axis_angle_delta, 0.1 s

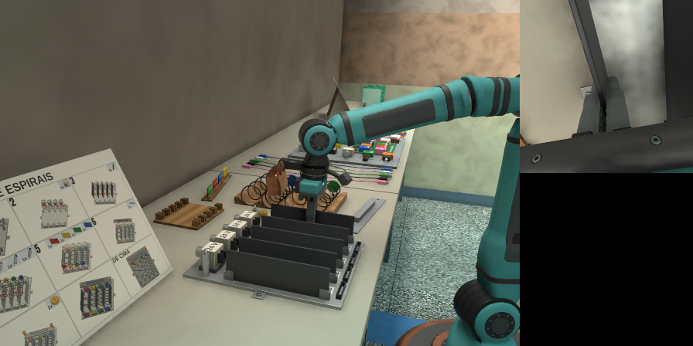R 559 85 899, 1 0 -100, 21 98 0, 3. Base. Camera 543 1214 1348, 13 -95 -27, -99 -14 2

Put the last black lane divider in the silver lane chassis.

position: 0.0 0.0 -0.8; rotation: 0.26 0.96 -0.07 0.7; gripper: 0.0
base: 0.0 0.0 0.0
